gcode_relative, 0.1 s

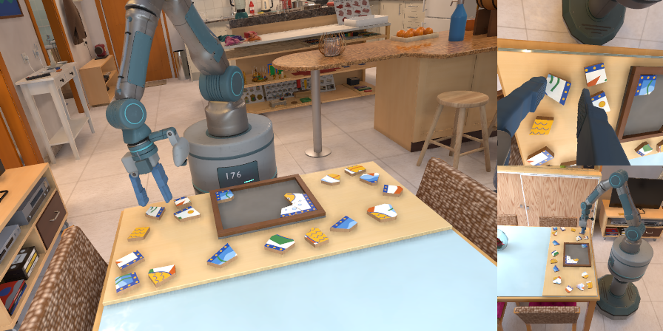R 409 -235 808, 4 18 -98, 25 95 19, 55. Base. Camera 1309 -118 1295, -89 12 -43, 19 98 -11

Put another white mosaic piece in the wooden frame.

G91 G1 X0.8 Y-3.7 Z-1.0 A0.0 B0.2 C-2.0 S55.3
